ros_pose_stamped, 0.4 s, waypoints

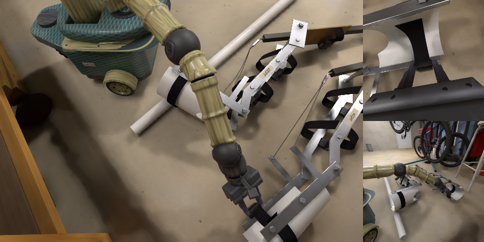R 565 -642 98, 44 -50 -75, -70 -71 6, 45. Camera 434 -731 871, -15 42 -89, 99 13 -11
pose: {position: {x: 0.5655, y: -0.6421, z: 0.0976}, orientation: {x: 0.868, y: -0.347, z: 0.317, w: 0.160}}
gripper: {position: 0.0447}

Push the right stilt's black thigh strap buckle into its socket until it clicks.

pose: {position: {x: 0.5651, y: -0.6431, z: 0.0964}, orientation: {x: 0.866, y: -0.346, z: 0.322, w: 0.162}}
gripper: {position: 0.0597}
